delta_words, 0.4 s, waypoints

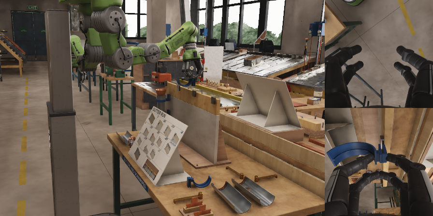R 172 215 1683, 12 98 -15, 92 -6 38, 20, tips 19 -16 145, 18 20 146, -18 5 141, -18 -4 141. L -574 301 2087, 0 100 0, -98 0 22, 66, tips 19 41 146, 18 -41 146, -18 -40 147, -18 41 147. Base. Camera 647, 0 22 97, 100 -2 0

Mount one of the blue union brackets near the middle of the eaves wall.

R right 4 down 13 away 1 tipaway 0 close 15t500536478i499446458m500466474r500534473 L right 0 close 1t500500500i500499500m500500500r500500500 B500500500
